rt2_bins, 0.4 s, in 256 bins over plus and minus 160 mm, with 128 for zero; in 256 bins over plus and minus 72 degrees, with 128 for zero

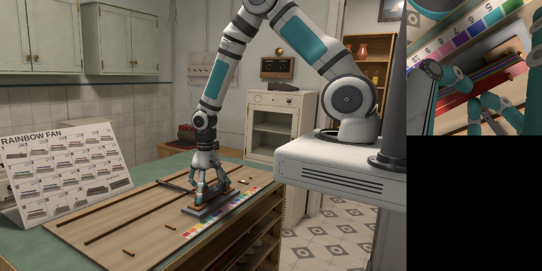R 475 23 74, -6 -2 -100, 100 6 -6, 15, tips 0 -17 132, 101 -32 139, 9 13 132, -9 12 132, -97 -35 141. Base. Camera -70 803 480, 58 -79 -21, -81 -59 2

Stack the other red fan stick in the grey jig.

0 136 127 143 128 128 138 208 128 124 128 133 126 124 131 132 128 125 133 129 124 128 125 128 128 128
